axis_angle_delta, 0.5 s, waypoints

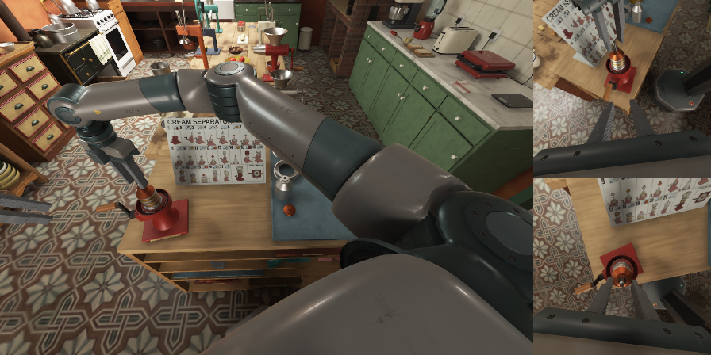R 667 101 1103, 0 0 -100, -77 -64 0, 42. L 649 316 1131, 4 -50 -86, -100 -8 0, 36. Base. Head -32 50. Camera 123 -37 1598, 54 -34 -77, -53 -85 0

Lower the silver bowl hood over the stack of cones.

right position: -2.2 -7.3 4.5; rotation: -0.87 0.48 0.15 0.2; gripper: 4.6
left position: 0.0 0.0 0.0
base: 0.0 0.0 0.0
head: 0.1 0.0
